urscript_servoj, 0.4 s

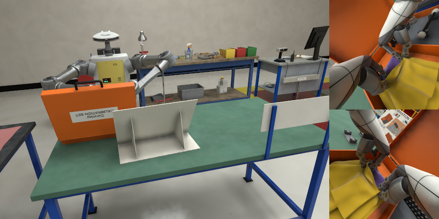R joints 74 43 -68 91 -119 60 -139, 663 -31 36, -1 0 -100, 90 44 -1, 0, tips 17 41 135, 30 54 136, 7 57 137, -11 46 61. L joints 92 52 -107 112 45 -40 79, 665 75 37, 0 0 -100, -89 47 0, 0, tips 17 -44 133, 26 -61 136, 5 -58 136, -11 -47 60. Torso joints 634. Base. Camera 1975 48 630, -91 19 -38, 23 97 -5
servoj([1.2880, 0.7561, -1.1821, 1.5893, -2.0836, 1.0537, -2.4222]) # right
rq_move(255) # right
set_thumb([0.017, 0.041, 0.135]) # right
set_index([0.030, 0.054, 0.136]) # right
set_middle([0.007, 0.057, 0.137]) # right
set_ring([-0.011, 0.046, 0.061]) # right
servoj([1.5999, 0.9048, -1.8641, 1.9585, 0.7894, -0.7058, 1.3717]) # left
rq_move(255) # left
set_thumb([0.017, -0.044, 0.133]) # left
set_index([0.026, -0.061, 0.136]) # left
set_middle([0.005, -0.058, 0.136]) # left
set_ring([-0.011, -0.047, 0.060]) # left
set_torso([0.634])
set_base([0.000, 0.000, 0.0000])

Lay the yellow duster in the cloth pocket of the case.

servoj([1.2821, 0.7553, -1.1838, 1.5794, -2.0906, 1.0408, -2.4295]) # right
set_thumb([0.021, 0.073, 0.120]) # right
set_index([0.021, 0.039, 0.129]) # right
set_middle([0.005, 0.039, 0.127]) # right
servoj([1.5881, 0.9012, -1.8618, 1.9438, 0.7770, -0.7018, 1.3713]) # left
set_thumb([0.020, -0.070, 0.121]) # left
set_index([0.022, -0.045, 0.129]) # left
set_middle([0.005, -0.042, 0.127]) # left
set_ring([-0.011, -0.046, 0.061]) # left
set_base([0.000, 0.000, -0.0001])
